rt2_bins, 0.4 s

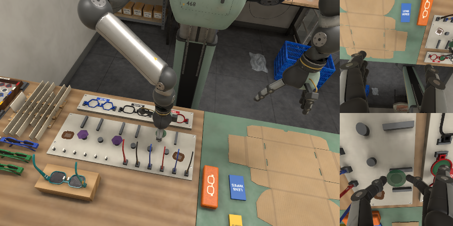R 508 -89 50, 1 0 -100, -100 1 -1, 42, tips 0 -31 145, 23 94 137, 0 29 147, -23 91 138. L 486 291 327, 0 0 -100, 0 -100 0, 126, tips 0 76 145, 23 -74 147, 0 -74 147, -23 -74 147. Base. Camera 991 -34 815, -61 -4 -79, -16 98 8

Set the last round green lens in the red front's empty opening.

0 69 161 127 127 129 126 200 128 128 128 128 128 128 128 128 128 128 129 127 128 128 128 128 128 128 0 128 128 128 128 128 128 128 128 128 128 128 128 128 128 128
